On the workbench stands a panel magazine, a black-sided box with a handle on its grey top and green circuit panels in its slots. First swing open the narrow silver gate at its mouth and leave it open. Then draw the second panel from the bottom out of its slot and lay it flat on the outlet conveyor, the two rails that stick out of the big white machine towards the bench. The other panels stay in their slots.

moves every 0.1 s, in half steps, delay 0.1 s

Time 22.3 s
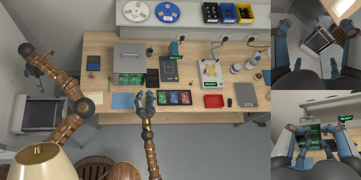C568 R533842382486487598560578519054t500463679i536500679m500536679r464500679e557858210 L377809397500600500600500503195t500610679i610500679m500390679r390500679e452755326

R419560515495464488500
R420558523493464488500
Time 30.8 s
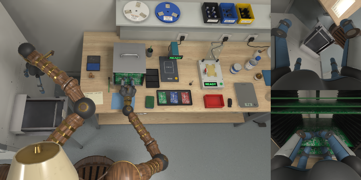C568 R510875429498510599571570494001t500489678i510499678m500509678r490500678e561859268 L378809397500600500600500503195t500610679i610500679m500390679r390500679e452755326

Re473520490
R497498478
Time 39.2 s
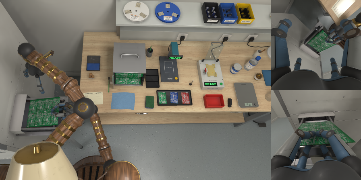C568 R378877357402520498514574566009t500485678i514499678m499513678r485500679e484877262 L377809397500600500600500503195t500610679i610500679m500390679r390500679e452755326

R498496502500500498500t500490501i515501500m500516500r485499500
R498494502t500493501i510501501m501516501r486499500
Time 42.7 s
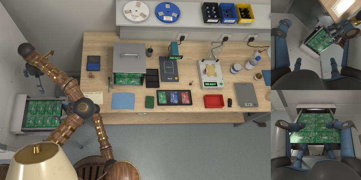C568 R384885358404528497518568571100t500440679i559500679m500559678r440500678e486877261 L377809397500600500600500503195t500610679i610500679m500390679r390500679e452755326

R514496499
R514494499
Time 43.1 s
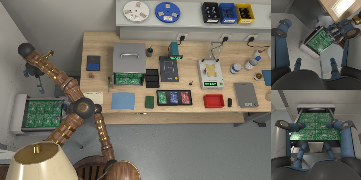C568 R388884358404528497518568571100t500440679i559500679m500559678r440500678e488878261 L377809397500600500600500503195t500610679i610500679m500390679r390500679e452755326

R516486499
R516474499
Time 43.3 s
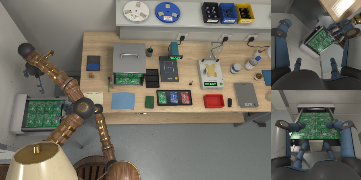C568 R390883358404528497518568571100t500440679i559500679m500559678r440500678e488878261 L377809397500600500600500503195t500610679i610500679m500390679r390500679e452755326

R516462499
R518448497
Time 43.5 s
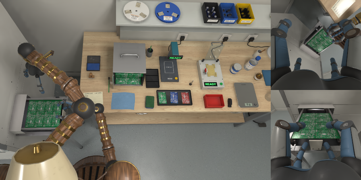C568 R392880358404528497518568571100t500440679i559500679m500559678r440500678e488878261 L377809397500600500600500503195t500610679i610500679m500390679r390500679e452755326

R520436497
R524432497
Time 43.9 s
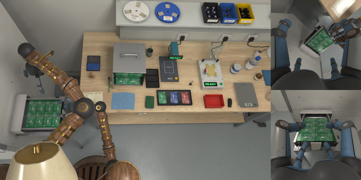C568 R397866358404528498518568571100t500440679i559500679m500559678r440500678e487877263 L377809397500600500600500503195t500610679i610500679m500390679r390500679e452755326

R524456499
R518470499
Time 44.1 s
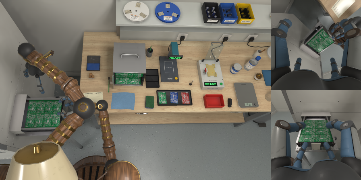C568 R400861358404528498518568571100t500440679i559500679m500559678r440500678e487877264 L377809397500600500600500503195t500610679i610500679m500390679r390500679e452755326

R510482499
R504492498
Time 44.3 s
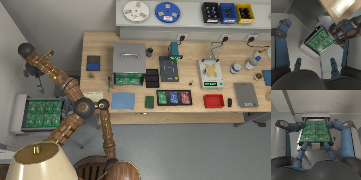C568 R402858358404528498518568571100t500440679i559500679m500559678r440500678e486877264 L377809397500600500600500503195t500610679i610500679m500390679r390500679e452755326

hold
hold
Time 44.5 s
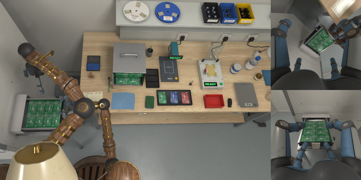C568 R402857358404528497518568571100t500440679i559500679m500559678r440500678e486877265 L377809397500600500600500503195t500610679i610500679m500390679r390500679e452755326

R498498496
hold
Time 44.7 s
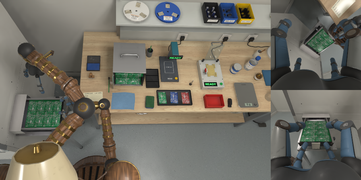C568 R402857358404528497518568571100t500440679i559500679m500559678r440500678e486877264 L377809397500600500600500503195t500610679i610500679m500390679r390500679e452755326

hold
hold
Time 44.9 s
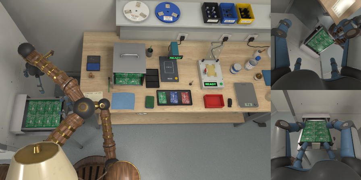C568 R402857358404528497518568571100t500440679i559500679m500559678r440500678e486877264 L377809397500600500600500503195t500610679i610500679m500390679r390500679e452755326

hold
hold
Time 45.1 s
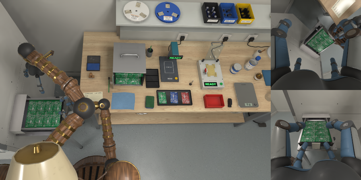C568 R402857358404528497518568571100t500440679i559500679m500559678r440500678e486877264 L377809397500600500600500503195t500610679i610500679m500390679r390500679e452755326

hold
hold
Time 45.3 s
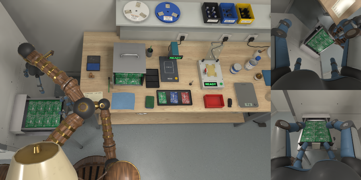C568 R402857358404528497518568571100t500440679i559500679m500559678r440500678e486877264 L377809397500600500600500503195t500610679i610500679m500390679r390500679e452755326

done
